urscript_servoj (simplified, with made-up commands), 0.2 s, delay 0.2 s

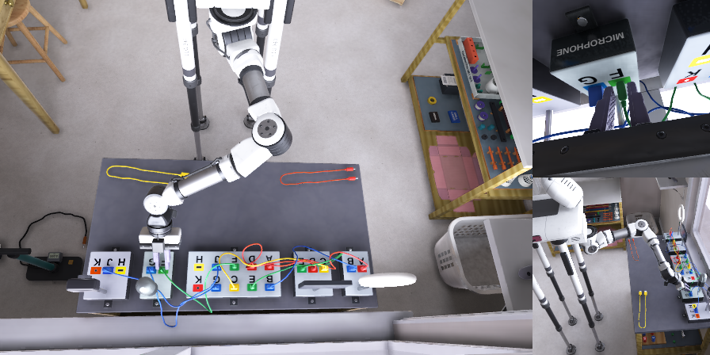R joints -19 95 114 97 -45 -61 -94, 852 -235 849, 66 -5 -75, 8 100 1, 18. Torso joints 667. Base. Camera 1049 -52 1980, -38 13 -92, 8 99 10
servoj([-0.3315, 1.6517, 1.9877, 1.6861, -0.7922, -1.0568, -1.6368])
rq_move(214)
set_torso([0.667])
set_base([0.000, 0.000, 0.0000])

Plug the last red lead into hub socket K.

servoj([-0.3921, 1.7635, 1.9434, 1.7937, -0.9548, -1.0941, -1.5225])
set_base([0.000, 0.000, -0.0001])
